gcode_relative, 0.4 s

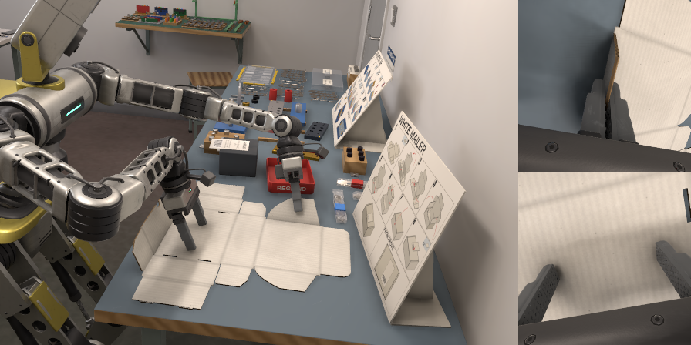R 422 -74 17, 35 0 -93, -1 -100 0, 100. L 650 72 36, 25 -50 -83, -1 -86 51, 2. Base. Camera 654 -1107 677, -8 90 -43, 99 12 7

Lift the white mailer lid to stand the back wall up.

T1 G91 G1 X0.0 Y0.0 Z0.0 A0.0 B0.0 C0.0 S100.0
T2 G91 G1 X-14.9 Y0.7 Z39.0 A0.0 B-16.0 C0.2 S0.4
